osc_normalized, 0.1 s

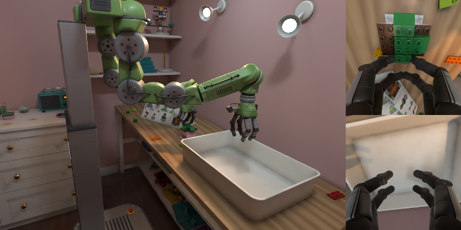R 481 -431 216, 0 0 -100, 14 99 0, 41, tips 18 -28 147, 18 29 147, -18 28 146, -18 -28 146. L 515 84 96, 0 19 -98, -100 -2 -1, 25, tips 18 19 146, 18 -22 146, -18 -4 141, -18 6 141. Base. Camera -176 -1011 562, 46 84 -31, 88 -47 3

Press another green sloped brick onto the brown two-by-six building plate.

[0.000, 0.000, 0.000, 0.000, 0.000, 0.000, 0.34, 0.000, 0.000, 0.000, 0.000, 0.000, 0.000, 0.000, 0.000, 0.000, 0.000, 0.000, 0.000, 0.004, -0.001, -0.019, 0.000, 0.000, 0.000, 0.84, 0.000, 0.000, 0.000, 0.000, 0.000, 0.000, 0.000, 0.000, 0.000, 0.000, 0.000, 0.000, 0.000, 0.000, 0.000]
